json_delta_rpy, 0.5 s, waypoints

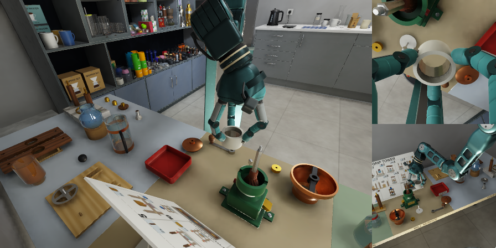R 526 -13 192, 0 1 -100, -44 -90 -1, 46, tips 0 -31 152, 27 16 152, -27 16 152. Base. Camera 873 -66 447, -81 -15 -56, -16 99 -3

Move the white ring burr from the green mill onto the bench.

{"arm": {"position": {"x": -47.1, "y": -37.5, "z": -111.1}, "rotation": {"roll": -0.5, "pitch": -0.1, "yaw": 0.5}, "grip": 0.22, "thumb": {"thumb_x": 0.0, "thumb_y": 16.1, "thumb_z": -5.8}, "index": {"index_x": -20.8, "index_y": -12.3, "index_z": -9.4}, "middle": {"middle_x": 19.8, "middle_y": -10.9, "middle_z": -8.8}}}
